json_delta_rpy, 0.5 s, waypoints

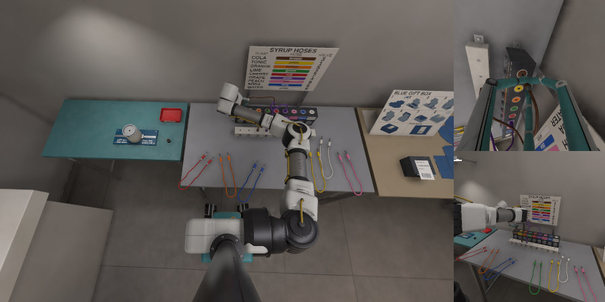R 735 -82 155, 38 -25 -89, 85 -29 44, 7, tips 0 -7 198, 1 2 198, -19 10 199. Base. Head 0 68. Camera 35 -5 1144, 37 0 -93, 0 -100 0

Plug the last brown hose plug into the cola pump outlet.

{"arm": {"position": {"x": -1.0, "y": 0.0, "z": -11.5}, "rotation": {"roll": -0.1, "pitch": 0.0, "yaw": 0.0}, "grip": 0.00, "thumb": {"thumb_x": 0.0, "thumb_y": 11.1, "thumb_z": -4.1}, "index": {"index_x": -13.1, "index_y": -9.0, "index_z": -6.0}, "middle": {"middle_x": 15.5, "middle_y": -7.5, "middle_z": -5.0}}, "base": {"forward": 0.0, "left": 0.6, "turn_left": 0.0}, "head": {"pan": 0.7, "tilt": 0.0}}
